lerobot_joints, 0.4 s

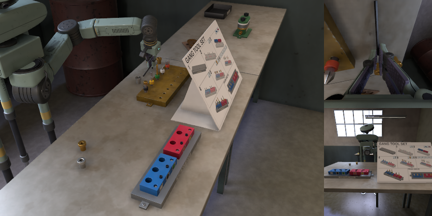R joints -106 104 86 89 96 96 115, 465 560 36, -13 33 -93, -98 9 17, 3. Torso joints 570. Base. Camera 1118 -765 767, -34 75 -56, 91 41 -1
{"j1.pos": -106.2, "j2.pos": 104.5, "j3.pos": 86.1, "j4.pos": 88.7, "j5.pos": 96.4, "j6.pos": 95.6, "j7.pos": 115.0, "grip.pos": 3, "t1.pos": 570.4, "forward.pos": 0.0, "left.pos": 0.0, "turn_left.pos": 0.0}

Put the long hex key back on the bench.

{"j1.pos": -106.2, "j2.pos": 104.5, "j3.pos": 86.1, "j4.pos": 88.7, "j5.pos": 96.4, "j6.pos": 95.6, "j7.pos": 115.0, "grip.pos": 15, "t1.pos": 570.4, "forward.pos": -0.1, "left.pos": 0.0, "turn_left.pos": 0.0}
